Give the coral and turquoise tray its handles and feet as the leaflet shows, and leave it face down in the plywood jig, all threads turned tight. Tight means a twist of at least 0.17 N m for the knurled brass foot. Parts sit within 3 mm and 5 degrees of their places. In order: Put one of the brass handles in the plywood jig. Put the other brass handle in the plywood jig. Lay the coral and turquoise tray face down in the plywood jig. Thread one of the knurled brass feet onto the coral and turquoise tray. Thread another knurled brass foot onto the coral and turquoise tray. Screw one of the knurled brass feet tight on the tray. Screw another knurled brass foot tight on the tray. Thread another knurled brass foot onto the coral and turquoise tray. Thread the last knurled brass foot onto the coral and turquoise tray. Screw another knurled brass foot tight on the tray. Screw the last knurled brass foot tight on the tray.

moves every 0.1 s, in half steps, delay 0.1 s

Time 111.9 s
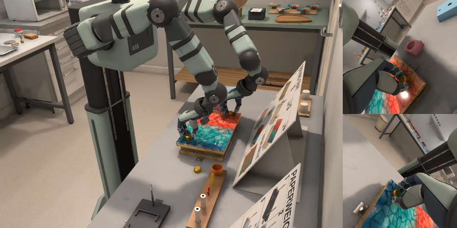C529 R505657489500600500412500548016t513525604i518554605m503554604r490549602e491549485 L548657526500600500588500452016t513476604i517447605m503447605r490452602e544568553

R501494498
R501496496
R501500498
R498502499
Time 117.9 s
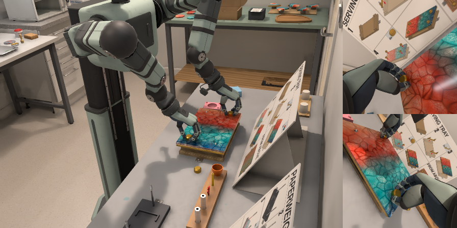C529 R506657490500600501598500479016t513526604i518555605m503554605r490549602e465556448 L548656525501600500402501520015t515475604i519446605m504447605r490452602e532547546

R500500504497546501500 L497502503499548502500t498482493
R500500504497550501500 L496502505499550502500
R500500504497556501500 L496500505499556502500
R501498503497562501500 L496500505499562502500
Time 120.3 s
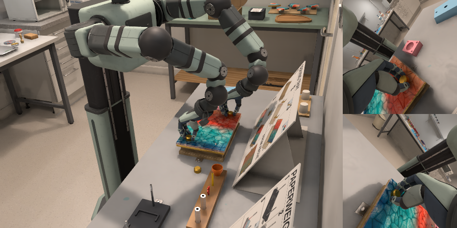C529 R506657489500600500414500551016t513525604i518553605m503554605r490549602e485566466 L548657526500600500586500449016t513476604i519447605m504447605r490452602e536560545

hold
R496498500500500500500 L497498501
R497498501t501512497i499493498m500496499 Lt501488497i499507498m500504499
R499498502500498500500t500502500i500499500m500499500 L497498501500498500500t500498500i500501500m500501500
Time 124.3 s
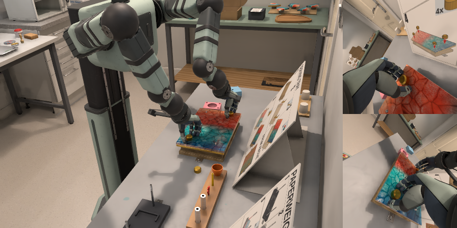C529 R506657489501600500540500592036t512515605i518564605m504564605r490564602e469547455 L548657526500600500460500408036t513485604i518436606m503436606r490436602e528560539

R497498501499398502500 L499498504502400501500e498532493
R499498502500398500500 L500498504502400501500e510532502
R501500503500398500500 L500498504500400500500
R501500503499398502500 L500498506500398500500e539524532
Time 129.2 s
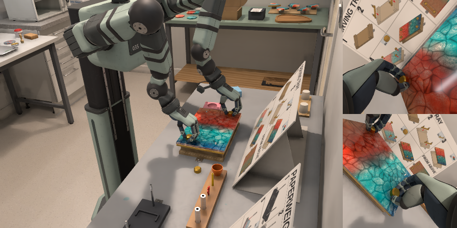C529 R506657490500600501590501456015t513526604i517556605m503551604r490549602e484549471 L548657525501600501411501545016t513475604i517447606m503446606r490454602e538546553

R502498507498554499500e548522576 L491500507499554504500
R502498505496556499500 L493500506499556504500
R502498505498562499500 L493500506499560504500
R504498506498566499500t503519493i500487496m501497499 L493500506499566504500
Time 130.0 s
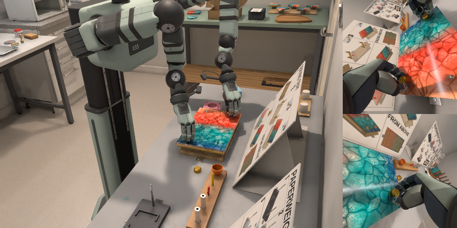C529 R506657490500600500505500400015t511526604i518555605m503552605r490549602e495555492 L547657526501600500495500600016t511476604i517448605m503446606r490454602e552546579

R502498501500610500500e505514508 L498498506497608501500
R502498501500608500500t507519494m500495498e505508510 L499498504499608502500
R502498501498608499500e503512499 L500498504499610502500
R502498501498608499500e500520483 L501498503500610500500t502481494i500514495
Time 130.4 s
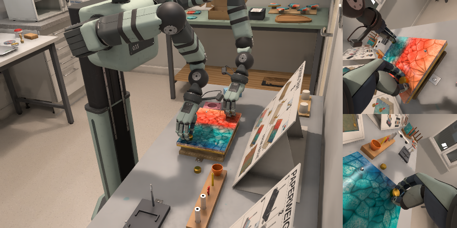C529 R506657490500600499430500428015t511526604i518556605m503552605r490549602e496557493 L547657527500600499570501571016t511476604i517448605m503447606r490454602e551549573

R501498498500608500500e495518468 L501498503500608500500
R501498498501608498500 L500498500500608500500
R498498499500610500500e479518430 L500498500500608500500
R496498499500610500500t505517493i499485495 L498498499500608500500
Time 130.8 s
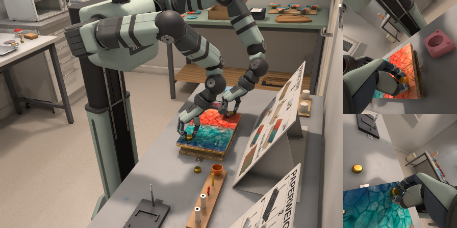C529 R507657490500600499400500502015t513527604i518557605m503552605r490549602e493561482 L548657527500600500600500497016t511477604i517449605m503447606r490454602e544556557

R496498500500604500500 L498498499500602500500
R496498500502568501500 L496496499500566500500t503480493i500512495m500509496
Rm501498499 L496496499500524500500
R498496506500504500500
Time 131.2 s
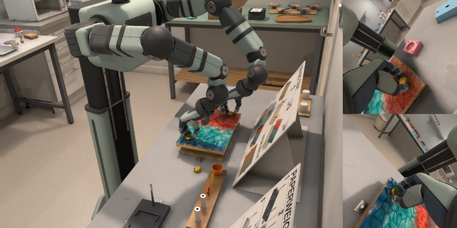C529 R507657489500600500414500550015t514526604i517556605m503551604r490549602e486566467 L548657526500600500586500449016t512477604i518449605m503448606r490454602e536559546

hold
R497498503
hold
hold
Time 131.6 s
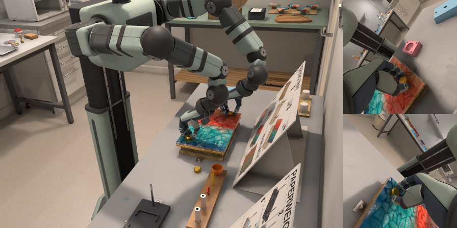C529 R507657490500600500414500551015t514526604i517556605m504551604r490549602e486566467 L548657526499600500586500449015t512477604i518449605m503448606r490454602e536559546

Rt502518493 L496496500
L496496500
hold
hold
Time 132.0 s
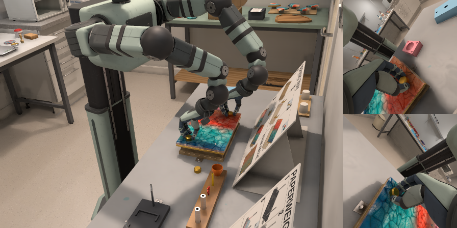C529 R507657490500600500414500551015t514526604i517556605m504551604r490549602e486566467 L548657526500600500586500449015t512477604i518449605m503448606r490454602e536559546

R496498500t501511497i500491498m500499500 L496496499t501488497i499508498m501505498
R496498500500498500500t500502500i500498500m500499500 L494496498500498500500t500498500i500501500m500501500
R496498500500496500500t500499500i500501500m500501500 L496496499t500501500i500499500m500499500r500499500
R496498500500496500500r500501500 L497496501500496500500
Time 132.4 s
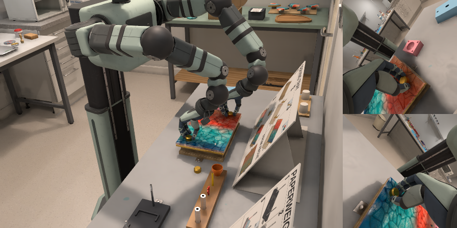C529 R506657489500600500413499549017t513524604i518557606m504551605r490549602e486566467 L548657526499600500587501450018t513478605i519448606m503447606r490454602e536559546

R497498501500490500500t500500499i500501500m500502500r500502500 L497498501500488500500t500500499i500499499m500499499r500498500
R497498501500476500500i500501500m500502500r500503500 L497498501500476500500t500500499m500499500r500498500
R497498501500444500500t500497500i500504500m500505500r500505500 L497498503501444498500t500503500i500496500m500496500r500495500
R499498502501414498500t500491500i500508500m500511500r500509500 L497498503501414498500t500507500i500491500m500492500r500492500
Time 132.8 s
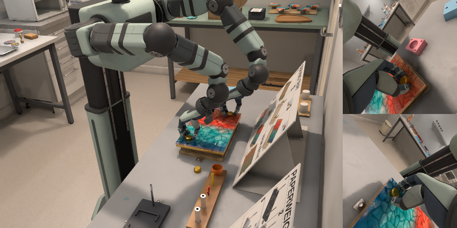C529 R506657489499600501404499529021t513523604i518559605m504554605r490553602e490564474 L547657525500600500596500471022t512480604i519446605m503445606r490452602e540557550

R500498504499400497500t500490500i500507500m500513500r500509500 L498498506500400500500t500508500i499489500m500491500r500489500
R499498504498398499500t499494501i500503500m500509501r500509500 L498498506500398500500t500505500i499493500r500491500
R497498501500398500500m500502501 L495498502500398500500t500501500m501497500r500491500
R496498500500398500500i500499500e507480550 L494498498501398498500r500494500e528476573
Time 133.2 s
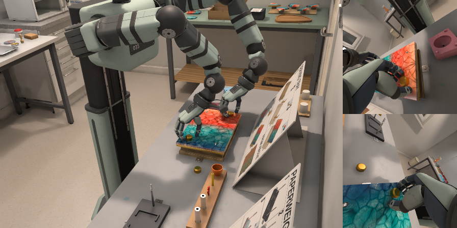C529 R507657490500600500411500454039t513514605i518565606m504566605r490563602e496556492 L547657526499600500589500546037t512486604i518436605m503437606r490440602e549552566

R496500500500400500500t500501500i500499500m500498500e503488527 L495498496501400498500
R497500501500400500500e500492511 L495498496501400498500
R498498499500398500500 L496498499500398500500
R496498499501398498500e495484496 L498498499500398500500
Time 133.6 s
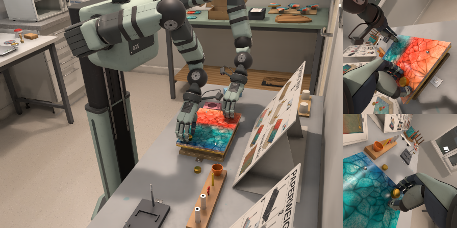C529 R507657490500600500469499405036t513515605i518564606m504564605r490564602e496553497 L547657526499600500531500595037t512486604i518436605m504437606r490436602e552547579

R496500500501400498500e496496483 L499498497501398498500
R497500501502402501500e494500472 L497500497503400499500
R498500499502412501500e491500462 L497500497503412499500
R496500499501426498500 L499500497501426498500e483498453
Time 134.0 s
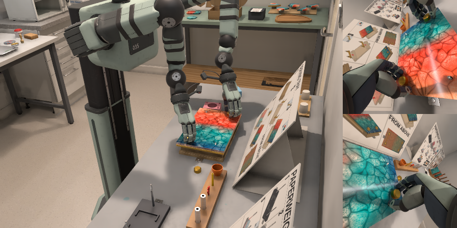C529 R506657490499600500540500409036t513515605i518564606m504564605r490564602e494552491 L546657526499600500460499592037t512486604i518436605m504437606r490436602e551545576

R496500500501432498500 L498500499501432498500
R499498502501436498500 L497500501503436499500
R498498499501440498500e476482450 L498498499503438499500e464508425
R496500499502442501500e465478440 L499498497501440498500
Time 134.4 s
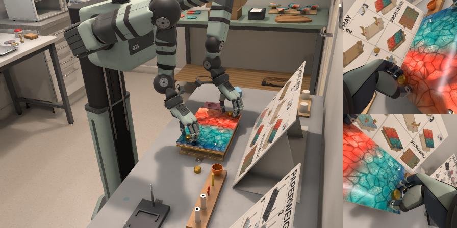C529 R506657490500600500579500439036t513515605i518564606m504564605r490564602e491549483 L547657526499600500422499562037t512486604i518436605m504437606r490436602e545546563

R496500500502446501500 L499498497501442498500
R497498501500450500500 L498500499501446498500
R497498501500452500500 L498500499501450498500
R497500501502452501500 L497500501503452499500
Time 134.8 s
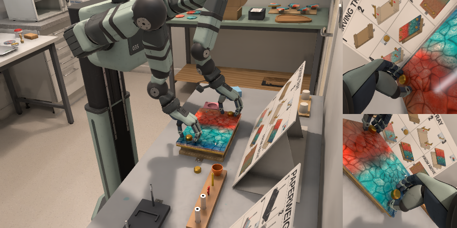C529 R506657490500600500596500473036t513515605i518564606m504564605r490564602e479546466 L547656525500600500404500527037t512486604i518436605m504437606r490436602e537549550

R499500502502448501500 L499500502502450501500
R499498502502438501500 L499498502500440500500
R499498502503432499500 L499500502501432498500
R499498502503424499500 L500500500503426499500
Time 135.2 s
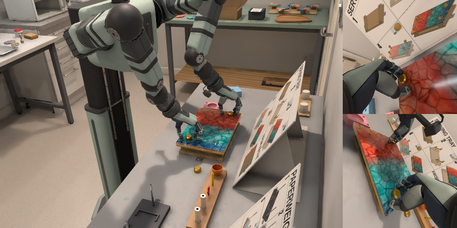C529 R506657490500600500599500516036t513515605i518564606m504564605r490564602e466548452 L547656525500600500402500483037t512486604i518436605m504437606r490436602e533552544

R499500502501410498500 L502500501502414501500
R501500503501400498500e498498499 L501500503500402500500e479524475
R501500503500398500500 L500500504501398498500e476524474
R499498502500398500500 L500498504503400499500e484528481
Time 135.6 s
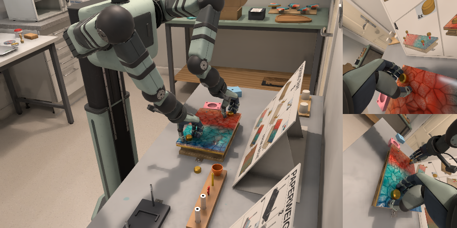C529 R506657489501600500563500577036t513515605i518564606m504564605r490564602e465547452 L547657525501600500437500422037t512486604i518436605m504437606r490436602e529558539

R497498501502398501500 L500498504502400501500e489532485
R499498502501398503500 L500498504500398500500e497530492
R500498504499398502500 L500498504500398500500e501530496
R500498504500398500500 L500498506500400500500
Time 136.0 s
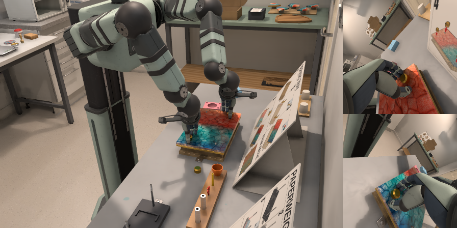C529 R506657489500600500491500600036t513515605i518564606m504564605r490564602e477548462 L548657525501600500510500400037t512486604i518436605m504437606r490436602e528564538

R499498504500398500500 L500498506500400500500e536524524
R499498504500398500500 L499500508501398503500e549518540
R500498504500398500500 L497498507501398503500e565518561
R500498504500414500500 L498498506500414500500e562522568
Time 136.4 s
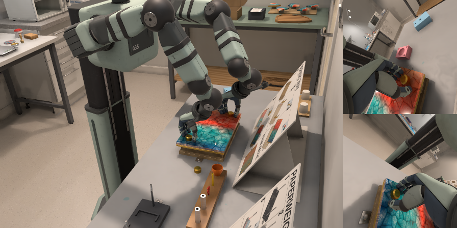C529 R506657489500600500423500564036t513515605i518564606m504564605r490564602e491549483 L547657526500600500577500436037t512486604i518436605m504437606r490436602e540568547

R500498504499454502500 L500498506500454500500
L497498503
hold
hold
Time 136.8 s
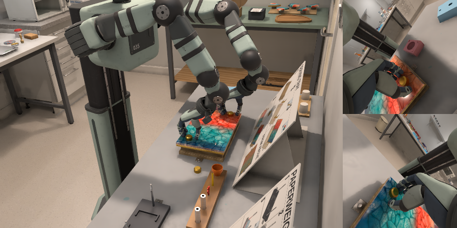C529 R506657490499600500412499547036t513515605i518564606m504564605r490564602e493550490 L548657526499600500588500453037t512486604i518436605m504437606r490436602e544569553

R496500499
hold
L498500506
L498502506
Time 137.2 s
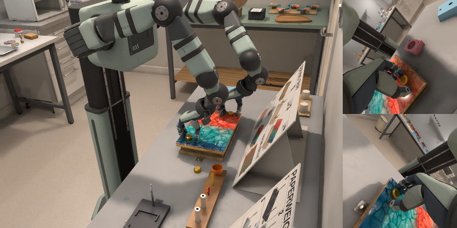C529 R506657489499600500412499547036t513515605i518564606m504564605r490564602e493550490 L548657526499600500588500452037t512486604i518436605m504437606r490436602e544569553

hold
hold
hold
Rt500501500i500498500m500499500r500499500 L495498502t500499500i500501500m500502499r500501500
R497498501501502498500t500505500i500495500m500495500r500496500 L495498502500502500500t500495500i500504500m500505499r500505500
